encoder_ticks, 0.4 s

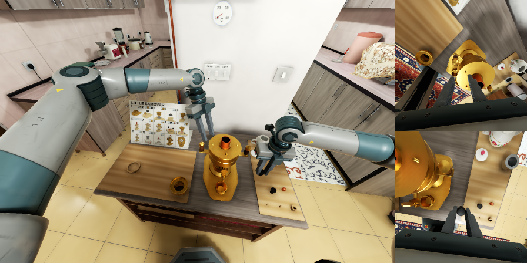R joints 71 63 -80 131 -101 90 -104, 446 -310 974, 0 0 -100, -14 -99 0, 25. L joints 98 12 -100 81 -62 75 -72, 584 -73 1080, -25 -25 -93, 69 -73 1, 41. Torso joints 791. Camera 139 -6 1522, 73 -3 -68, -4 -100 0
2858,2766,1136,3544,893,3075,859,25,3162,2179,914,2975,1348,2907,1233,41,791

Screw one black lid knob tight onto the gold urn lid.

2991,2610,1166,3466,1020,3168,713,0,3020,2393,961,3035,1439,2763,1238,41,791
